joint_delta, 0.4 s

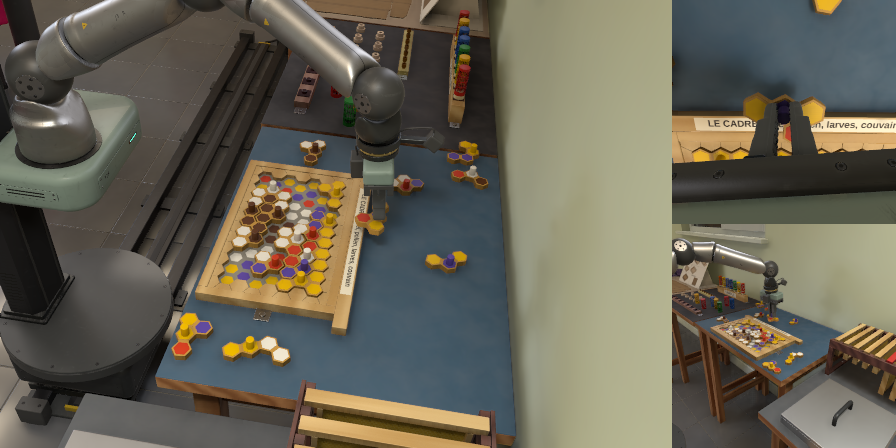R joints -9 54 -45 65 41 70 -39, 697 -151 69, 11 1 -99, 9 -100 0, 11. Torso joints 349. Base. Camera 700 -995 779, -7 74 -67, 99 14 6

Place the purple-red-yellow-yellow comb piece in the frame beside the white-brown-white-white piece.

R317389400777490395729489 B500500500
